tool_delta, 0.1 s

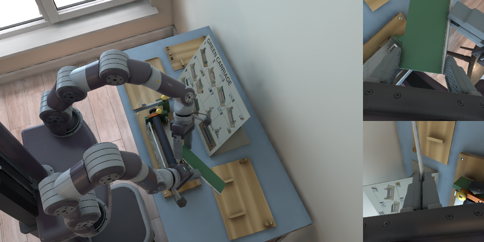R 20 1281 470, 63 69 36, -59 72 -36, 7. L -25 1276 562, -2 80 -59, -41 -55 -73, 75. Base. Camera 1474, -2 88 47, 100 2 0

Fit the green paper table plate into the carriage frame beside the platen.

R500501500500500500493 L501500499499502500519 B500500500
